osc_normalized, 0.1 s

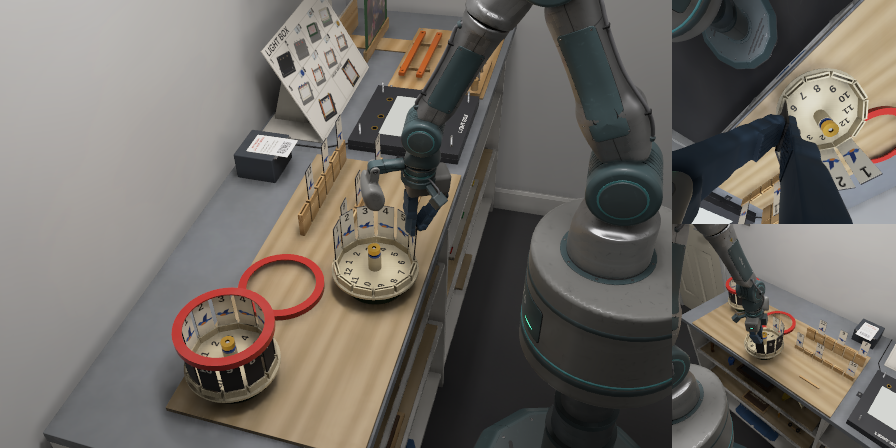R 388 -122 158, 7 -6 -100, 98 20 6, 2. Base. Camera 455 1032 1175, 6 -75 -65, -100 -2 -7

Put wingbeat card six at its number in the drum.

[0.000, 0.006, -0.001, 0.001, 0.001, -0.007, 1.00, 0.000, 0.000, 0.000]
